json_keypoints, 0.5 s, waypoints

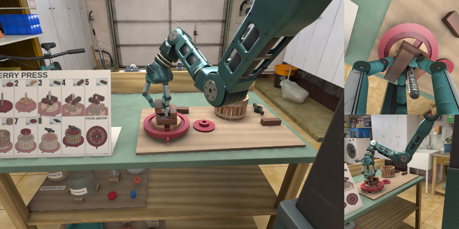R 501 177 129, 0 0 -100, -13 -99 0, 31, tips 0 -27 153, 20 11 151, -20 11 151. Base. Camera -198 272 458, 86 -17 -47, -20 -98 0
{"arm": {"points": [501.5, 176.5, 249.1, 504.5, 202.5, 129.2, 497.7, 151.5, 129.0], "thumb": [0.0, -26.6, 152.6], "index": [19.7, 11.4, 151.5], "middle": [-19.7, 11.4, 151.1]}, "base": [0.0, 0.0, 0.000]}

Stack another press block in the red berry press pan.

{"arm": {"points": [501.4, 174.9, 239.0, 503.2, 193.5, 119.1, 498.8, 157.1, 119.0], "thumb": [0.0, -16.0, 149.0], "index": [12.8, 4.4, 147.6], "middle": [-14.2, 6.4, 148.3]}, "base": [-0.2, 0.0, 0.000]}
